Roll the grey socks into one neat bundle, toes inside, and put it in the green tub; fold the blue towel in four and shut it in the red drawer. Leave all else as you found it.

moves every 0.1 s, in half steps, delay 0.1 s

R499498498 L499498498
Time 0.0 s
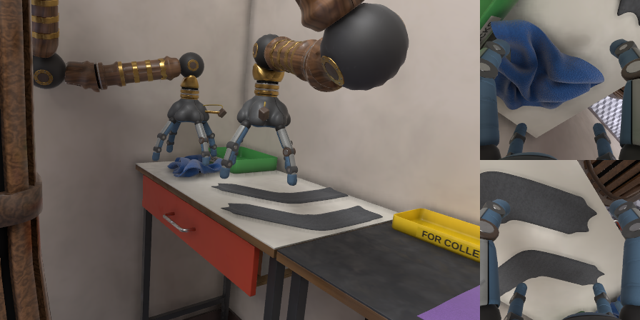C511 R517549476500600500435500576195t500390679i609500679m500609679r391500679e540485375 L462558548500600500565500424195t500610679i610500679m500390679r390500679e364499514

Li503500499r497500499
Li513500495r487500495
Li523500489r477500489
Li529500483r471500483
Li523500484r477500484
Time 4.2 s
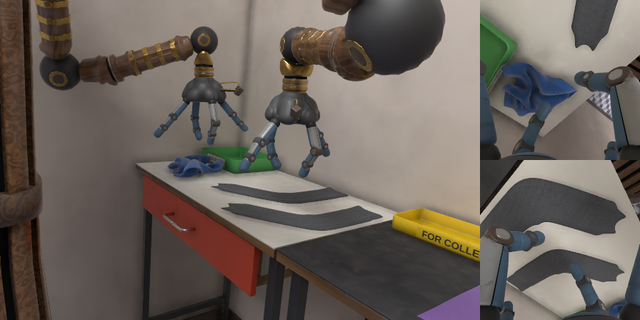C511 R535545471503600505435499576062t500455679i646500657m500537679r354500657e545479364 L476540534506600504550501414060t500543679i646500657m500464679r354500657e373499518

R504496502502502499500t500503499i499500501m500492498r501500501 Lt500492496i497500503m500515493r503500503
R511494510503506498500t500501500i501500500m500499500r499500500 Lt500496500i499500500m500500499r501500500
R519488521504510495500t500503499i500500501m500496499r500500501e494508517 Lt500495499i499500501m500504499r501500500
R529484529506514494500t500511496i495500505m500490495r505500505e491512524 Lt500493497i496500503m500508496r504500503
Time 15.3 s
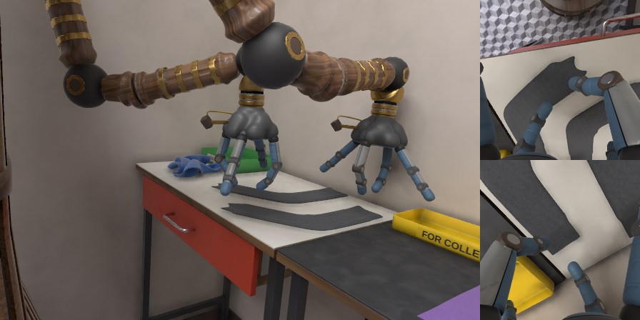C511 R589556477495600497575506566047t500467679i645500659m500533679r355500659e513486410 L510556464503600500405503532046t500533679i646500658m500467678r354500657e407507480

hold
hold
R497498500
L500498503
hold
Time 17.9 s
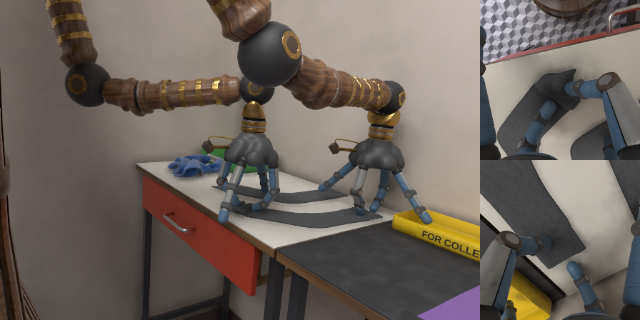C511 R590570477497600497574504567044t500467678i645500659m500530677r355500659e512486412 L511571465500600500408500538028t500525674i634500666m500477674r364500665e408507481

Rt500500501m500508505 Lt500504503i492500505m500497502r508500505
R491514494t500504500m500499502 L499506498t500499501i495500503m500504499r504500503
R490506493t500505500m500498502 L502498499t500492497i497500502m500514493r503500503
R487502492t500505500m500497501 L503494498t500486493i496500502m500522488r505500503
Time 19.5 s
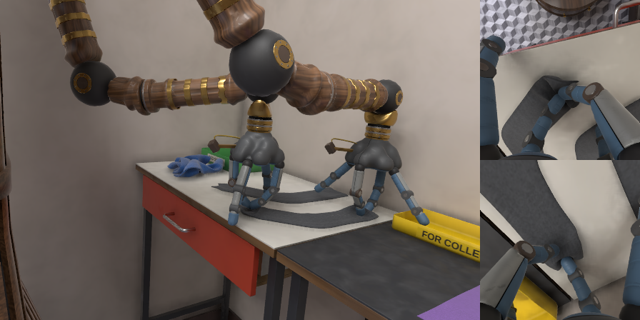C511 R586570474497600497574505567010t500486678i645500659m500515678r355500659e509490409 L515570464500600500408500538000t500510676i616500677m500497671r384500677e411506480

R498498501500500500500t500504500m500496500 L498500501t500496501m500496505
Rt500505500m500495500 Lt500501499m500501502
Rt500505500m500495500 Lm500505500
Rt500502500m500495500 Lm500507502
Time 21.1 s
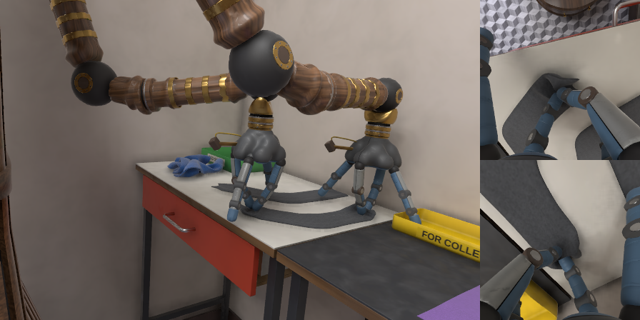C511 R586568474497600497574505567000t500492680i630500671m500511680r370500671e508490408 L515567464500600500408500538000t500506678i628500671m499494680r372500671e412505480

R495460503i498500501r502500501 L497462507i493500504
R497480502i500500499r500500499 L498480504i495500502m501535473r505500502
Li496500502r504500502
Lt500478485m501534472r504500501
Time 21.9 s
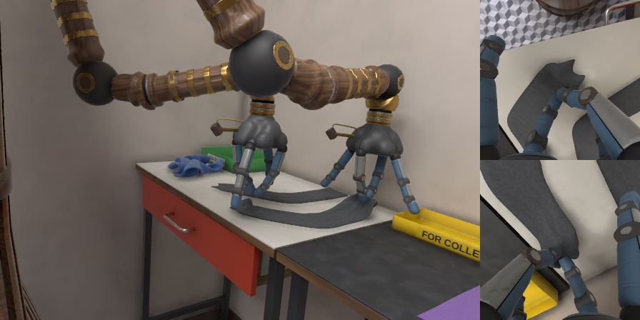C511 R586560474497600497574505567000t500492680i623500675m500511680r377500675e508490408 L515560465500600500408500538000t500506678i616500677m500493680r385500677e413505480

Lt500499498i491500504m500508494r509500503
Lt500502499i499500500m501503497r499500500
Li511500495r488500496
R497498500 Li517500492r483500493
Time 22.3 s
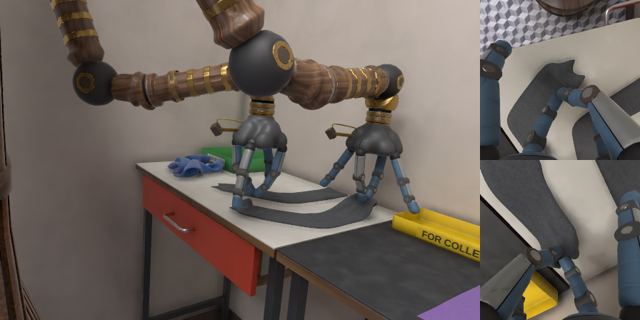C511 R585560474497600497574505567000t500492680i624500674m500510680r376500674e508490408 L515560465500600500408500538000t500508677i608500681m499492679r393500680e413505480

Li516500492m500503498r484500493
Lt500499500i511500494r488500494
Li507500496r492500496
Li505500497r496500497
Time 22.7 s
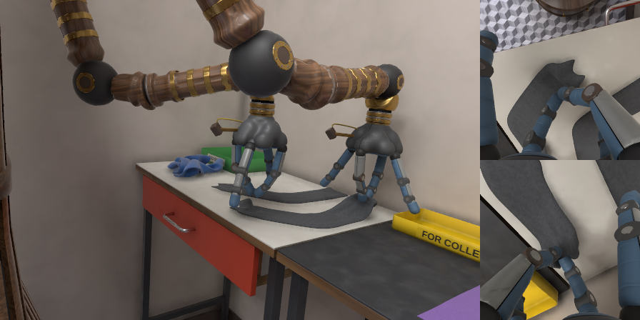C511 R585560474497600497574505567000t500492680i624500674m500510680r376500674e508490408 L515560465500600500408500538000t500509677i626500672m500492678r374500672e413505480

Lr498500498
Li502500499r498500499
Lr498500499
hold
Lr499500499
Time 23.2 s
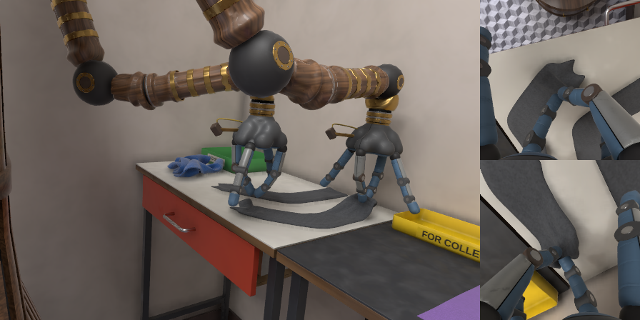C511 R585561474497600497574505567000t500492680i624500674m500510680r376500674e508490408 L515560465500600500408500538000t500509677i631500669m500492679r368500669e413505480

Lr500500499
hold
Lm500504498
hold
hold
hold
Lt500499500
hold
hold
hold
Lt500499499
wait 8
L500500500
L503502498500498500500t500504501i503500498m500498499r498500499
L505502497t500521503i509500494m500481502r493500495
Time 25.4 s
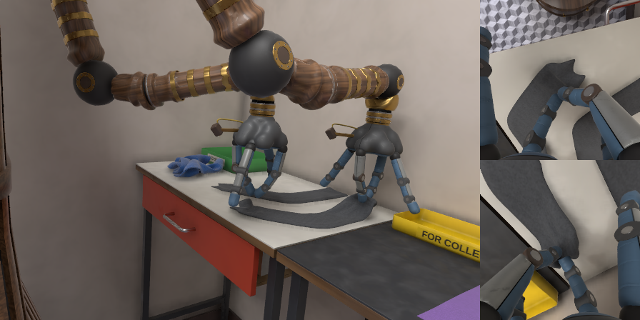C511 R585560474497600497574505567000t500491680i624500674m500510680r376500674e508490408 L516561465500600500408500538000t500509677i631500669m500492679r369500668e413505480

L505500497t500534502i513500490m500466501r490500493
L505500497500498500500t500532501i512500490m500471501r490500492
L503500498t500519499i506500495m500476500r492500494
L503500498500498500500t500507499i505500496r494500496
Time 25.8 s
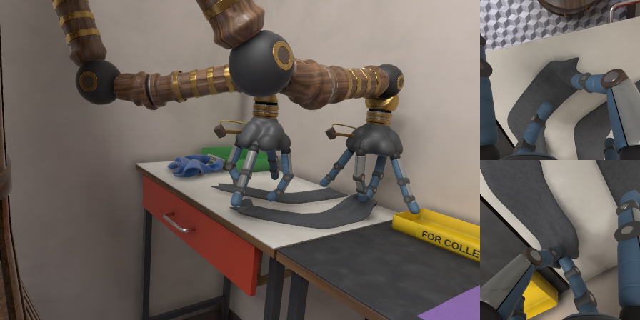C511 R585561474497600497574505567000t500491680i624500674m500510680r376500674e508490408 L517561464500600500407500537059t500543679i642500661m500463679r358500661e414504480

L503502498i504500496m500493500
L505502497i502500498
L503500498499498498500t500499500i502500498
L502500499m500500499
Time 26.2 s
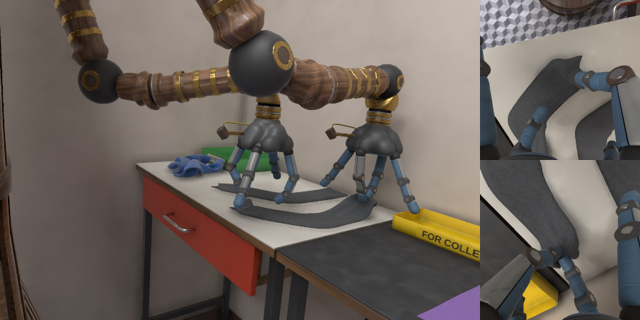C511 R585561474497600497574505567000t500491680i624500674m500510680r376500674e508490408 L519562463500600500407500536072t500546678i644500660m500454679r355500658e416504479

Lm500501499
hold
hold
L500514500t500496500i502500498m500504500
L502528499
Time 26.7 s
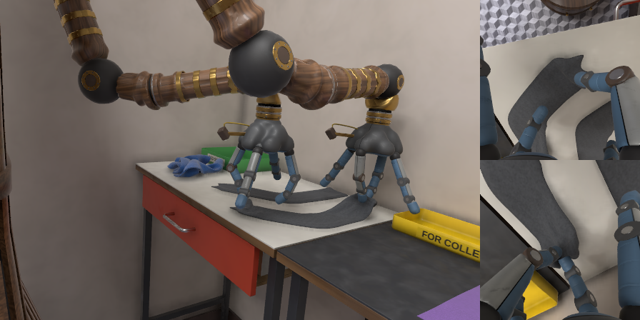C511 R585561474497600497574505567000t500491680i624500674m500510680r376500674e508490408 L519562463500600499406500535070t500545678i644500660m500455678r355500659e416504479

L502530499t500496500
L502524499t500496500m500504500
L500518500t500496500m500504500
L498514501t500496500m500504500
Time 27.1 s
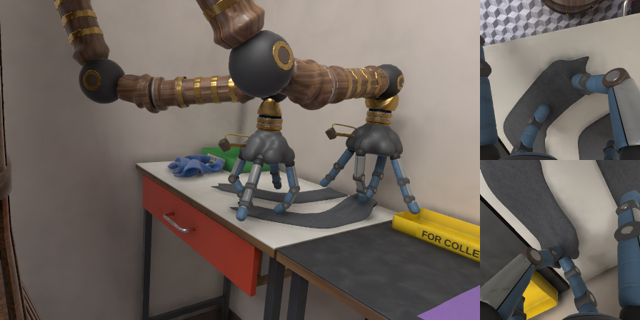C511 R586561474497600497574505567000t500491680i624500674m500510680r376500674e508490408 L520569463500600500406500535060t500539678i643500661m500460678r355500659e417503479

L497508500t500496501m500504501
Lt500497501m500503501
Lt500497501m500503501
Lt500496500m501504500
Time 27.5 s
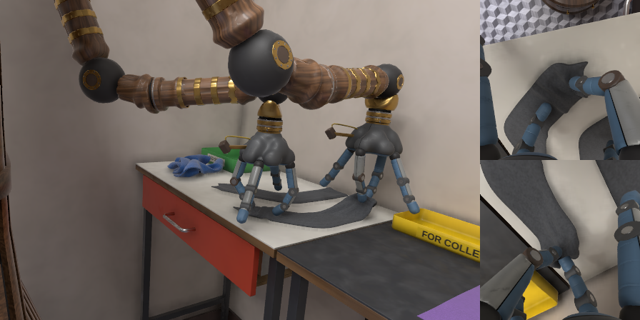C511 R585560474497600497574505567000t500491680i624500674m500510680r376500674e508490408 L520569463500600500406500535050t500534678i643500661m499465678r355500659e417503479

Lt500496500m501504500
Lt500496501m500504501
Lt500497501m500503501
Lt500497501m500503501
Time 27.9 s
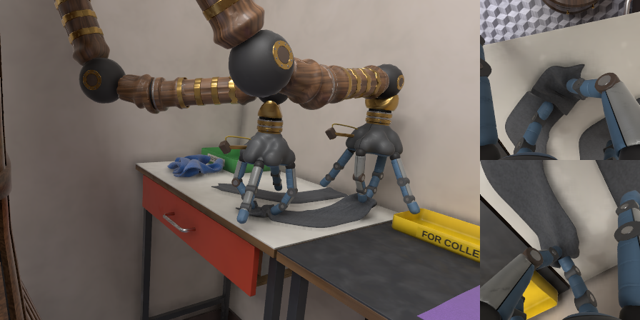C511 R585561474497600497574505567000t500491680i624500674m500510680r376500674e509490408 L520569463500600500406500535038t500528678i643500661m500470678r355500659e417503479

Lt500497501m500504501
Lt500497501m500504501
Lt500497501m500504501
Lt500496500m500504500
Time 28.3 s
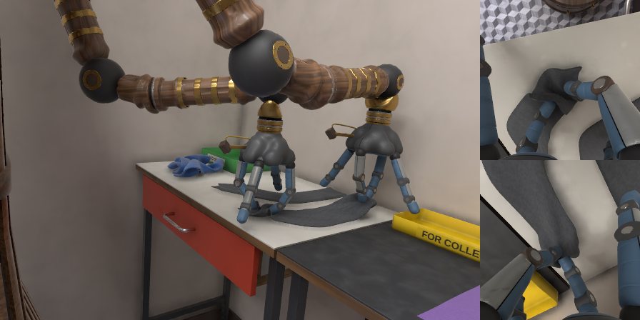C511 R585561474497600497574505567000t500491680i624500674m500510680r376500674e509490408 L520569463500600499406500535028t500522678i643500661m500475679r355500659e417503479

Lt500496500m500504500
Lt500497501m500504501
Lt500498501m500503501
Lt500498501m500503501
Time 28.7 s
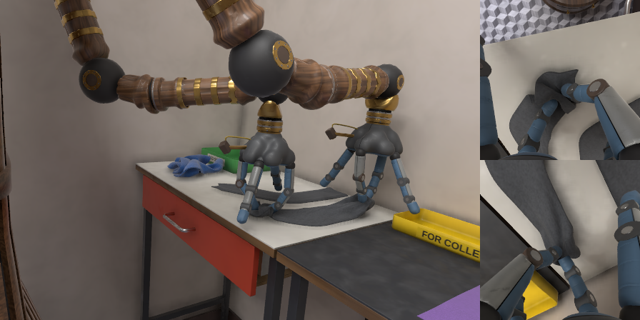C511 R585561474497600497574505567000t500491680i624500674m500510680r376500674e509490408 L520570463500600499406501535016t500516678i643500661m500481678r355500659e417503479

Lt500497501m500504501
Lt500497501m500504501
Lt500497501m500504501
Lt500497501m500504501
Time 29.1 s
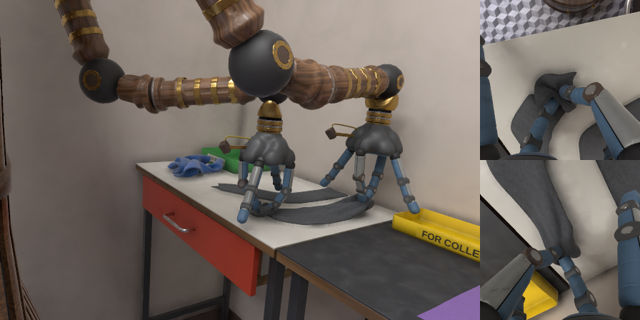C511 R585560474497600497574505567000t500491680i624500674m500510680r376500674e509490408 L520569463500600499406501535006t500511678i643500661m500486678r355500659e417503479

L494508502501500502500t500496500m500504500
Lt500496500m500499500
Lt500496497m500507496r499500499
Lt500488492i499500500m500520488r502500502
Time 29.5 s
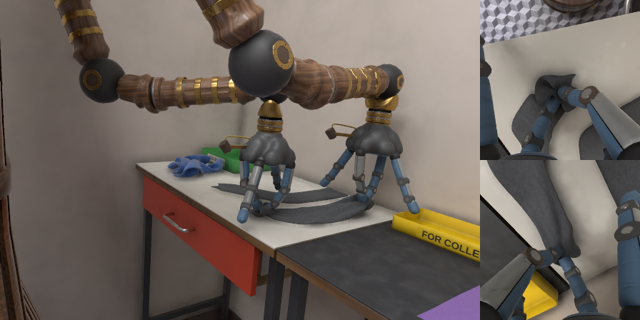C511 R585560474497600497574505567000t500491680i624500674m500510680r376500674e509490408 L520569463500600500406500535001t500508679i643500661m500488679r355500659e417503479

Lt500481486i496500503m500532479r506500505
Lt500478485i493500505m500534476r509500507
Li494500504r509500507
Li496500502r506500505
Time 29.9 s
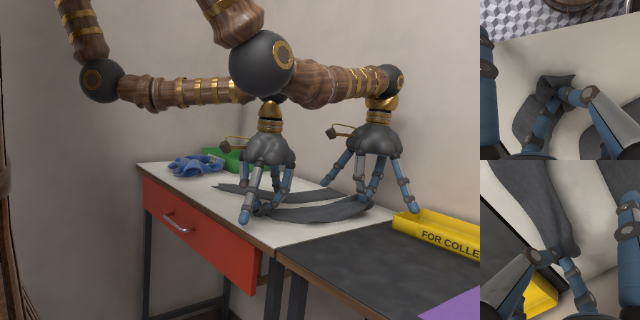C511 R585560474497600497574505567000t500491680i624500674m500510680r376500674e509490408 L521569463500600500406500535000t500508678i633500668m500489678r365500667e417503479

Lr503500502
Li502500499
Lr502500501
R497490502 L493496505r503500502
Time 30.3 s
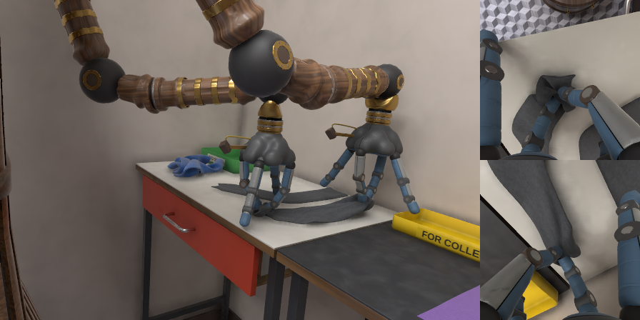C511 R585560474497600497574505567000t500491680i624500674m500510680r376500674e509490408 L521569463500600500406500535000t500508678i626500673m500489678r370500670e417503479

R496476508502500499500 L491476509r504500502
R492468516504500495500 L493454517
R485470520507500490500 L491440526
R479474529512500486500 L489440537r504500502
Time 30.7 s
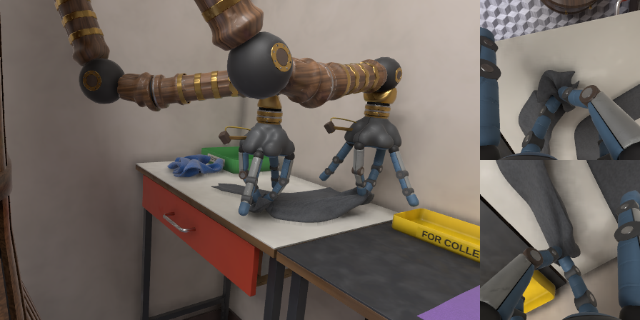C511 R585556476499600499574501567000t500491680i624500674m500510680r376500674e508491408 L520563465500600500406500535000t500508678i629500671m500489679r375500673e416504480

R476478539514500485500 L488444548r505500502
R474478550517502483500 L484452560500502500500r505500502
R470478561521502481500 L482462572500502497500r505500502
R469488566521500478500 L483480576r505500502
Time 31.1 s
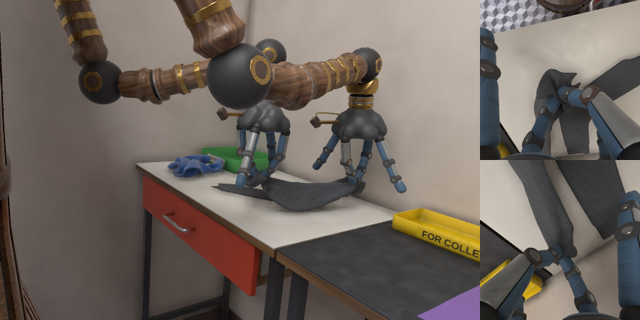C511 R580551486511599511574484566000t500492680i624500674m500511680r376500674e500496406 L517551477501600500407501536000t500508678i629500671m500489679r380500675e415504482

R471500567521500478500 L483498576
R481516563519500482500 L485516569501500502500
R489532557515500487500 L488532560501500504500
R491542550509500491500 L490540551
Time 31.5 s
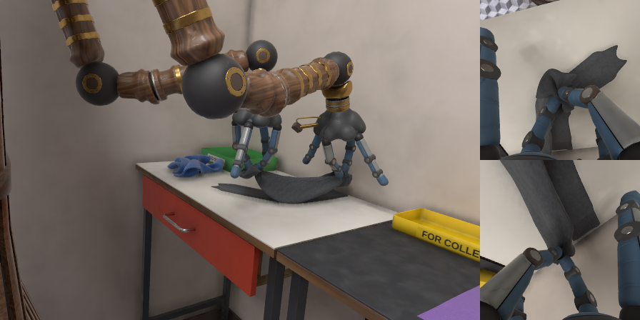C511 R576552502525594525570465562000t500492680i624500674m500511680r376500674e490501406 L514552493501600500407501536000t500508678i629500671m500489679r384500677e412506486

R495542545504500495500 L490540544
R496538540 L489538537
R496534532502500499500 L492536533
R495528528 L491532529
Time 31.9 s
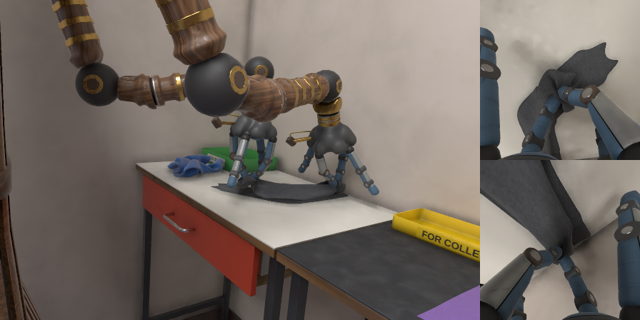C511 R575561511528592527569462561000t500492680i624500674m500511680r376500674e490500410 L512561502499600499407500536000t500508678i629500671m500489679r384500677e410506489

R496524525 L493530525
R497516517 L494522516
R497506507
hold
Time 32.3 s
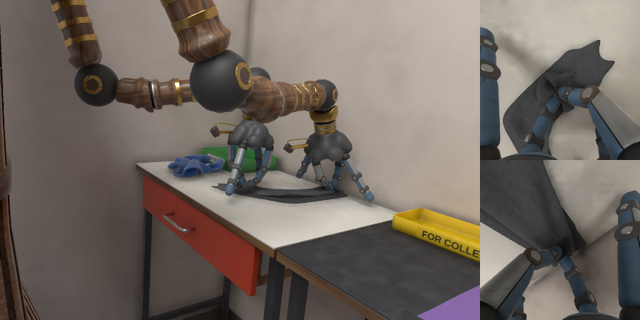C511 R575566516528592527569461561000t500492680i624500674m500511680r376500674e492498413 L511567507499600500407500536000t500508678i629500671m500489679r384500677e409506490

L497498500
hold
hold
R502498503t500520486m500471478 L494498502t500483488i502500498m500527480r497500499
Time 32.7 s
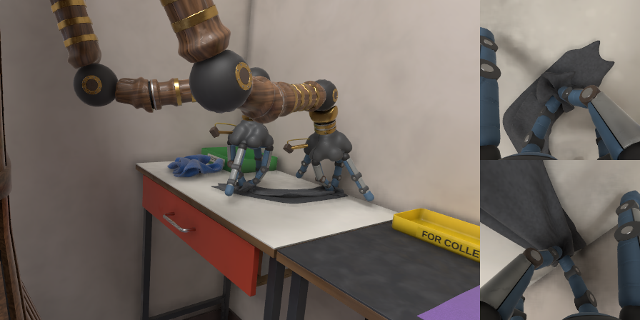C511 R575566516528592527569461561000t500492680i624500674m500511680r376500674e492498413 L511567507500600500407500536000t500508678i629500671m500489679r384500677e409507490

R507498507t500497495i514500490m500498493r486500490 L486498505t500501496i509500494m500507492r486500493
R511498512t500476500i521500484m500525499r479500484e524484510 L480498507t500518500i510500493m500484499r478500487
R512498514t500465500m500533500 L477498506t500522501i518500485m500477501r479500487
R504484502t500467502m500534503 L479500508t500523503i513500489m501474504r484500489
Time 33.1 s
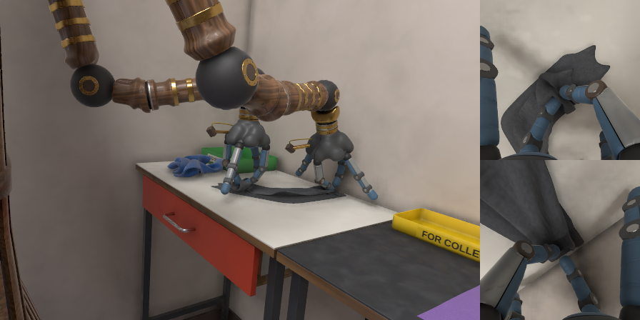C511 R577566518528592527569461561020t500479678i634500667m500519677r366500667e495497414 L509567508500600500407500536013t500518677i636500666m499485675r368500668e407507490

R494464495t500478500i508500494m500529503r492500494 L479500508t500511501i508500493m501486502r490500491
R487452492500502503500t500484501i507500494m500527503r493500494 L487484506m500495501
R479452491498504504500t500495500i505500496m499522502r495500496 L501462502r496500496
R463460492499512508500t500502500i503500497m499516501r497500497 L503450505t500499500m500501500
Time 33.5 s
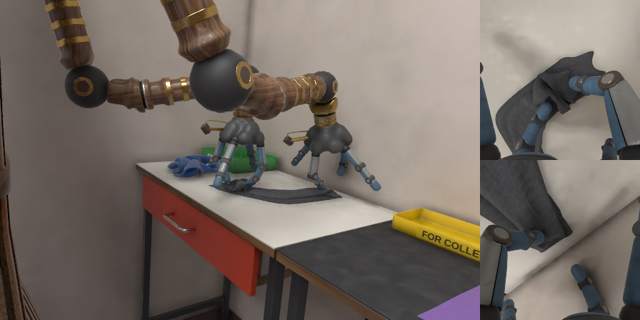C511 R574559516528592528570460560074t500450679i644500659m501544678r356500659e493498412 L505565509500600500407500536048t500534679i646500658m500466679r359500662e403508490

R444466493498522514500t500505500 L496448512500502497500m500501500r495500496
R425470494498530518500i502500498m500497500r498500498 L484452529499506496500r495500496
R413474495498538521500t500502500m500491500 L472454547498510494500
R429484496497530517500i504500496m500490500r496500496 L462458564500514493500
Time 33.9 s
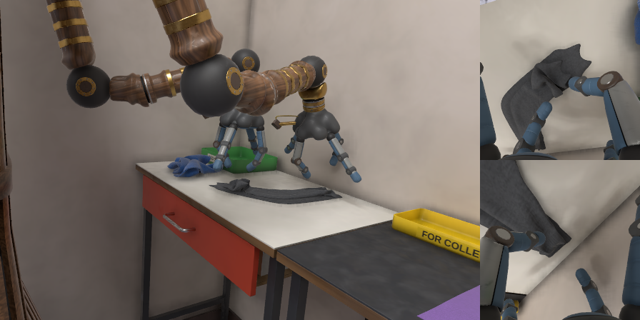C511 R561552515523595523583469546079t500455679i643500660m500553679r357500660e488500412 L504554514502600499408502539047t500533679i646500658m500467679r355500658e404508491

R467492499 L452466578500516490500
L450474585499516491500
R499500498498500501500i504500496 L450480589500514493500
Rr496500496 L450484589501512492500
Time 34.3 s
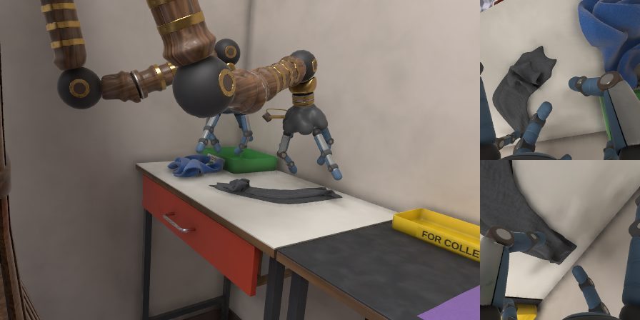C511 R555551514520596520589474538071t500455679i643500660m500545679r357500660e485501413 L494547532510600498414509550046t500533679i646500658m500467679r355500659e397509493

R497498500 L449488590501512492500
L446494590501514492500
L446496590501514492500
L448500589503514490500
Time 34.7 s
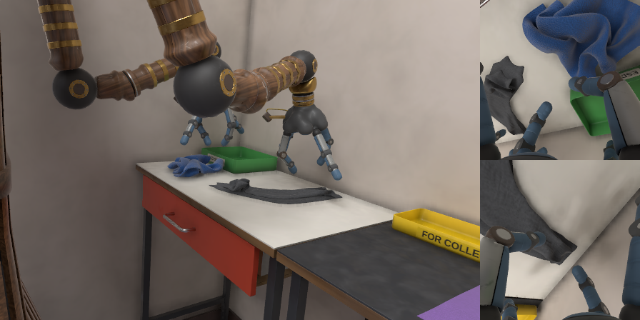C511 R554551514520596519589474538071t500455679i643500660m500545679r357500660e486501413 L483545552516599497421515559046t500533679i646500658m500467679r355500659e392510496

L449506588504514488500
L453510580503512490500
L459512571503510493500
L472510547
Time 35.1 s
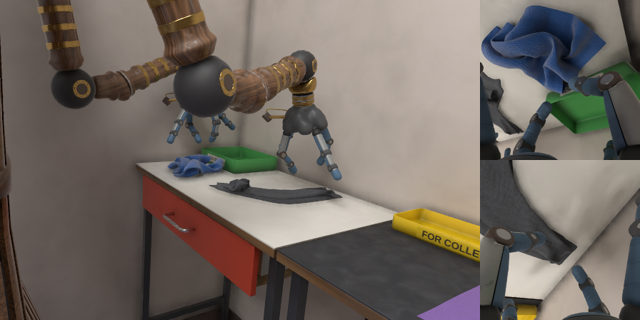C511 R554551514520596519589474538071t500455679i643500660m500545679r357500660e486501413 L473546571523597496429520567046t500533679i646500658m500467679r355500659e390510499

L487504516
L497498500
hold
hold
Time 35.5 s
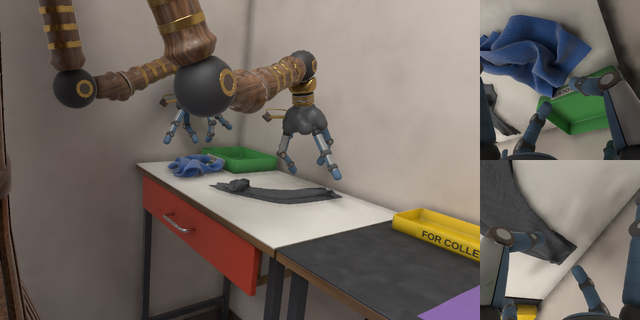C511 R554551515520596519589474538071t500455679i643500660m500545679r357500660e486501413 L470548575524597496430520568046t500533679i646500658m500467679r355500659e391510500

hold
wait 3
R500498497 L499498496
L501498494
hold
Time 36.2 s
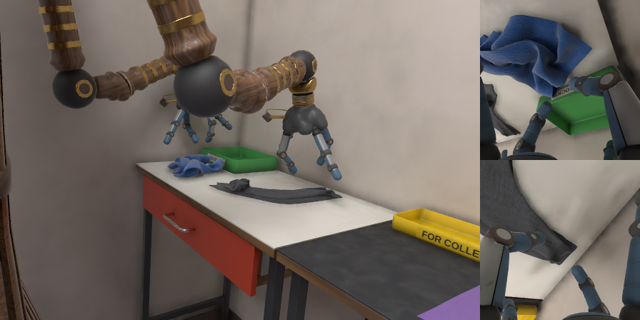C511 R554551514520596519589474538071t500455679i643500660m500545679r357500660e486501413 L470548575524597496429520568046t500533679i646500658m500467679r355500659e390510500

L499498498
hold
hold
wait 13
R489498498501504502500
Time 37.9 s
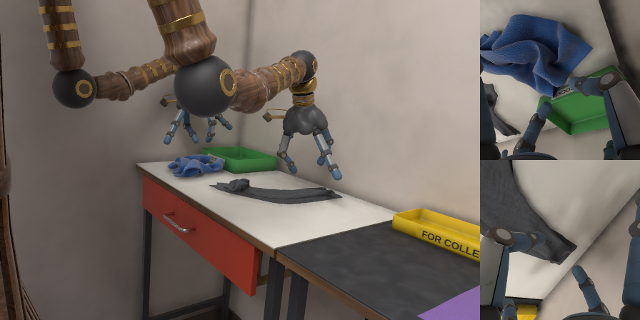C511 R555551514520596519589474538071t500455679i643500660m500545679r357500660e486501413 L471548575524597496430520568046t500533679i646500658m500467679r355500659e390510500

R452494495500516507500
R415492494496528512500
R399494493495534513500
R401496495495534513500
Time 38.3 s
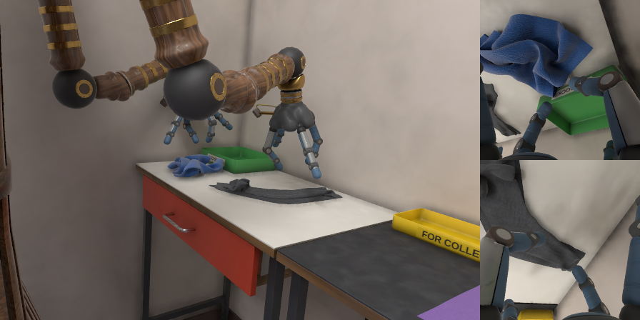C511 R542550514516597516595480524071t500455679i643500660m500545679r357500660e481503413 L471548575524597496429520568046t500533679i646500658m500467679r355500659e390510500

R401502495496534515500
R401506495493536515500
R402510493493536515500
R404514492493536515500
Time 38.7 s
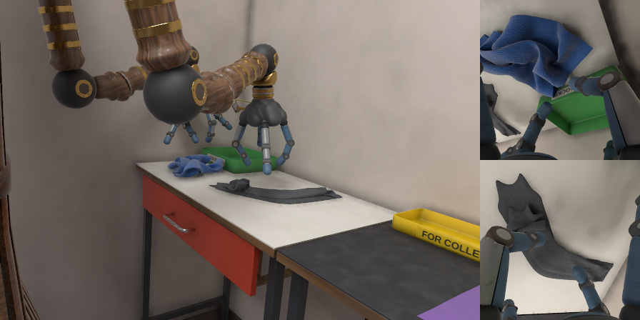C511 R520551513510599509600491498071t500455679i643500660m500545679r357500660e473505413 L471548575524597496430520568046t500533679i646500658m500467679r355500659e390510500

R407518493490540514500
R416522496489538513500
R428528495494526509500
R442528494498512504500
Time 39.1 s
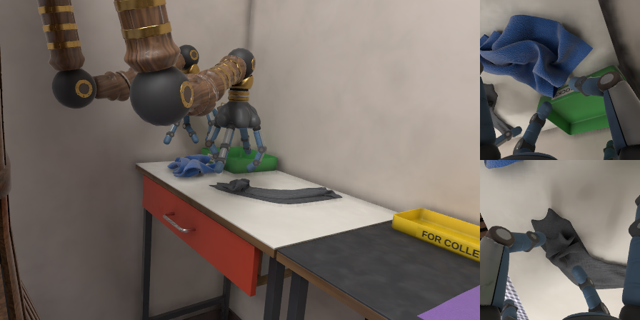C511 R500556512502600501595499470071t500455679i643500660m500545679r357500660e467507414 L470548575524597496430520568046t500533679i646500658m500467679r355500659e391510500

R468516496
hold
R500498497
hold
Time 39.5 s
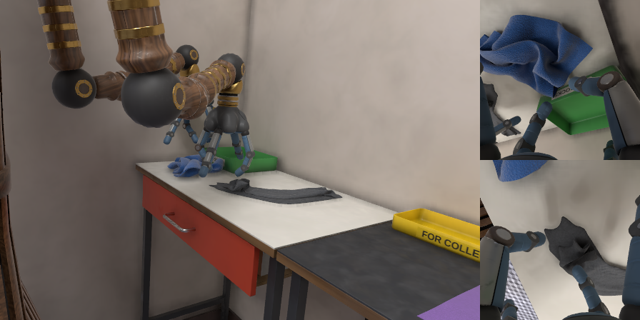C511 R494559511501600500594499467071t500455679i643500660m500545679r357500660e464508413 L470548575524597496430520568046t500533679i646500658m500467679r355500659e391510500

hold
R500502497500502500500i503500497r497500497
R513518498499510498500t500504500m500495500
R523536498498520497500
